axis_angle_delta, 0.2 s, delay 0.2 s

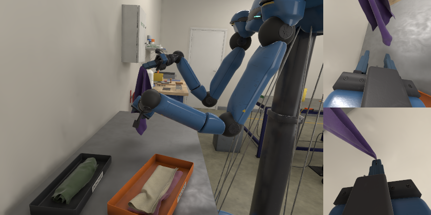R 597 -141 408, 79 54 -27, -29 73 61, 2. L 578 91 206, 33 -82 -47, -82 0 -57, 45. Base. Camera 414 1003 469, 7 -97 -24, -100 -8 5

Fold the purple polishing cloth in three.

right position: -0.2 0.2 0.0; rotation: 0.53 0.29 0.79 17.0; gripper: 0.0
left position: 0.0 0.0 0.0
base: 0.0 0.0 0.0
